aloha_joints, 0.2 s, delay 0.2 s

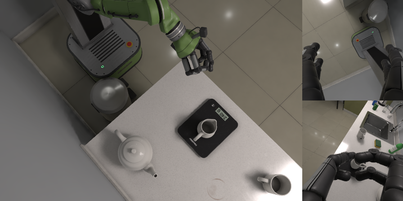R joints -18 39 36 48 151 76 -125, 820 8 1284, 84 15 -53, 35 -89 30, 0, tips 0 0 147, 18 11 108, -18 11 109, -18 -11 109. L joints 2 -56 85 91 113 164 168, 346 183 1074, 3 -11 -99, -48 -88 8, 126, tips 18 74 147, 18 -74 147, -18 -74 147, -18 74 147. Torso joints 842. Camera 948 -335 2144, -20 15 -97, 67 74 -2
[0.043, -0.977, 1.482, 1.588, 1.968, 2.860, 2.939, 1.00, 0.018, 0.074, 0.147, 0.018, -0.074, 0.147, -0.018, -0.074, 0.147, -0.018, 0.074, 0.147, -0.308, 0.675, 0.622, 0.840, 2.642, 1.331, -2.182, 0.00, 0.000, 0.000, 0.147, 0.018, 0.011, 0.108, -0.018, 0.011, 0.109, -0.018, -0.011, 0.109, 0.842]

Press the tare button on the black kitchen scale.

[0.044, -0.988, 1.498, 1.583, 1.962, 2.866, 2.932, 1.00, 0.018, 0.074, 0.147, 0.018, -0.074, 0.147, -0.018, -0.074, 0.147, -0.018, 0.074, 0.147, -0.307, 0.677, 0.629, 0.831, 2.642, 1.331, -2.182, 0.00, 0.000, 0.000, 0.146, 0.018, 0.011, 0.108, -0.018, 0.012, 0.109, -0.018, -0.012, 0.109, 0.804]
